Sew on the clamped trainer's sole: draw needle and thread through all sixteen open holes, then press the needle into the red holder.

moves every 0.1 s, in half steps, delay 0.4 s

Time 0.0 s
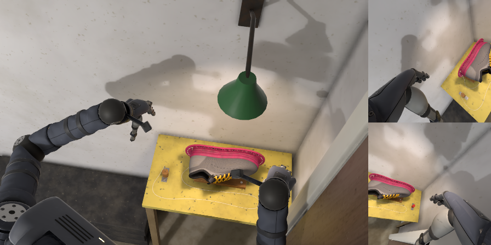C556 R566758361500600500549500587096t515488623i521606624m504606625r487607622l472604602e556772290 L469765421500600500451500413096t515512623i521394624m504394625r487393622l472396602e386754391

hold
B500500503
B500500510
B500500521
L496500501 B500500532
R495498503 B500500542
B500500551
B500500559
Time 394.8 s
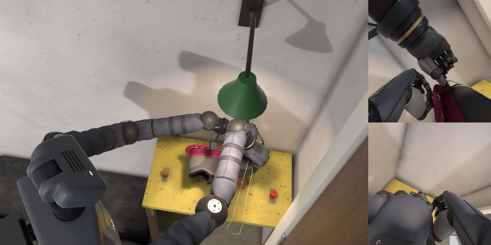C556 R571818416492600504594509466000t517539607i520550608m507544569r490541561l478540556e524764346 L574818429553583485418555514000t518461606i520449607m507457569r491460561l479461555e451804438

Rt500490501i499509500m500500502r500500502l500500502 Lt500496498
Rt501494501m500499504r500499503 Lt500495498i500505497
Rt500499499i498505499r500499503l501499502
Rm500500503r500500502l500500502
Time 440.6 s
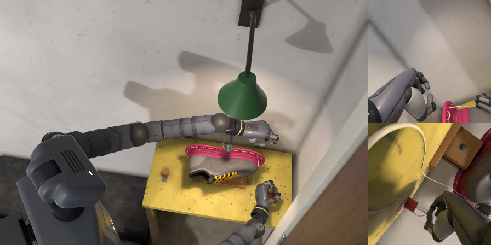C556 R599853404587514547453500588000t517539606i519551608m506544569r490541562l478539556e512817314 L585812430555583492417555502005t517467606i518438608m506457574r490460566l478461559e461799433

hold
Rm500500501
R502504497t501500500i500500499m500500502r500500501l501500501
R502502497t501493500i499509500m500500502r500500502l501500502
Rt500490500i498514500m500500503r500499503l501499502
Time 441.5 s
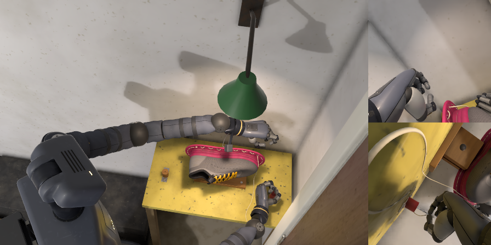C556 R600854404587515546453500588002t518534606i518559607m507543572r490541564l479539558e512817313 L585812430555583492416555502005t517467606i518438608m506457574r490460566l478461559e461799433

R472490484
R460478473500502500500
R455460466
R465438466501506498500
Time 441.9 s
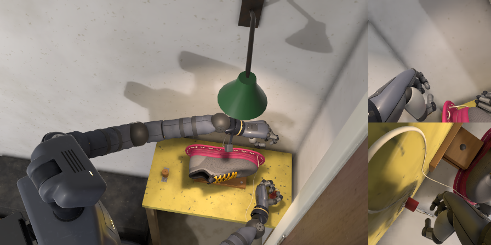C556 R598853404587515547453500588012t518528606i517566608m507543574r490540566l479539559e511818311 L585812430555583492416555502005t517467606i518438608m506457574r490460566l478461559e461799433

R480418473501508498500
R490410477503508500500
R493416472502508501500e586400429
R493422472500510500500
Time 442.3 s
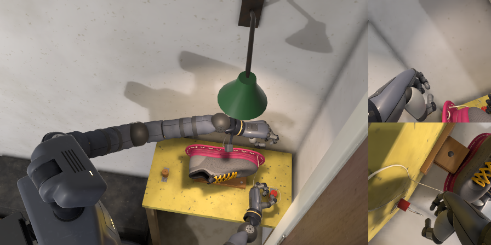C556 R590845397589514544455501589012t518528606i517566608m507543574r490540566l479539559e512821292 L585812430555583492416555502005t517467606i518438608m506457574r490460566l478461559e461799433

R493424472498510499500
R494438478499506502500
R498456486499504502500
R500476493
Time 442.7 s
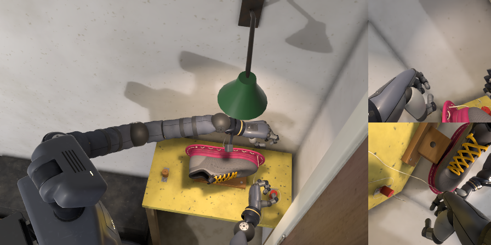C556 R589827391592514538462500592012t518528606i517566608m507543574r490540566l479539559e529802277 L585812430555583492416555502005t517467606i518438608m506457574r490460566l478461559e461799433

hold
hold
R499498502
hold
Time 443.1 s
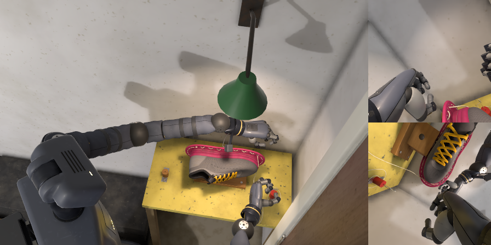C556 R588816387593515534465500594012t518528606i517566608m507543574r490540566l479539559e534792272 L585812430555583492416555502005t517467606i518438608m506457574r490460566l478461559e461799433

hold
hold
hold
hold
hold
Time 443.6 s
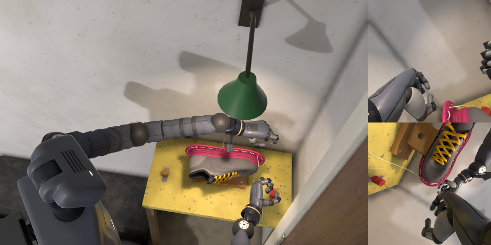C556 R588816387593514534465500594012t518528606i517566608m507543574r490540566l479539559e534792272 L585812430555583492416555502005t517467606i518438608m506457574r490460566l478461559e461799433

hold
hold
hold
hold
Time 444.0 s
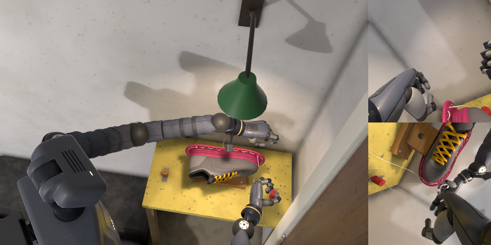C556 R588816387593514534465500594012t518528606i517566608m507543574r490540566l479539559e534792272 L585812430555583492416555502005t517467606i518438608m506457574r490460566l478461559e461799433

hold
hold
hold
hold
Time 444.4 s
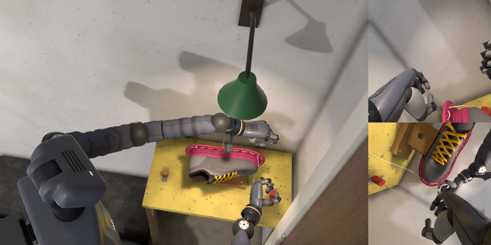C556 R588816387593514534465500594012t518528606i517566608m507543574r490540566l479539559e534792272 L585812430555583492416555502005t517467606i518438608m506457574r490460566l479461559e461799433

done
